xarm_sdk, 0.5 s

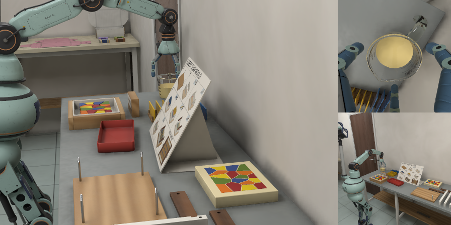R 668 73 109, 0 0 -100, 98 -21 0, 125, tips 0 -71 146, 61 36 147, -61 35 147. Base. Camera 129 -2298 586, 21 94 -26, 97 -23 -3
arm.set_servo_cartesian([668.4, 73.4, 108.8, 180.0, 0.0, 77.9])
arm.set_gripper_position(749)
arm.move_thumb(0.0, -70.6, 146.3)
arm.move_index(61.2, 35.7, 146.5)
arm.move_middle(-60.9, 35.2, 147.1)
base.move(0.0, 0.0, 0.0)

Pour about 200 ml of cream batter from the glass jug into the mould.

arm.set_servo_cartesian([668.2, 73.4, 88.3, 180.0, 0.0, 77.9])
arm.set_gripper_position(754)
arm.move_index(62.0, 36.1, 147.3)
arm.move_middle(-61.3, 35.3, 147.0)
base.move(0.0, -0.2, 0.0)
